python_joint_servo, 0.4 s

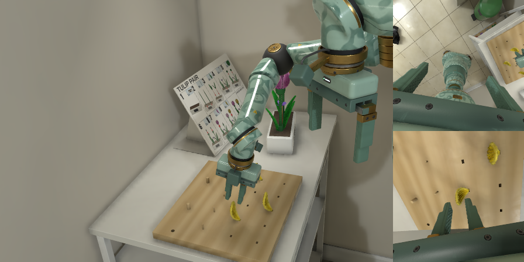R joints 80 49 -103 94 -136 83 163, 484 -308 107, 12 -14 -98, -69 69 -19, 25. L joints 131 17 -107 83 162 -110 97, 446 64 471, 0 0 -100, 0 -100 0, 110. Torso joints 447. Base. Camera 826 552 817, -25 -85 -47, -94 33 -10
right.servo_j([1.401, 0.847, -1.795, 1.632, -2.370, 1.454, 2.845])
right.gripper.move(0.025)
left.servo_j([2.281, 0.292, -1.865, 1.452, 2.825, -1.925, 1.691])
left.gripper.move(0.110)
torso.move(0.447)
base.move(0.000, 0.000, 0.000)

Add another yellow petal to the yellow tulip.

right.servo_j([1.323, 0.809, -1.780, 1.531, -2.360, 1.379, 2.841])
left.servo_j([2.281, 0.293, -1.865, 1.453, 2.826, -1.925, 1.692])
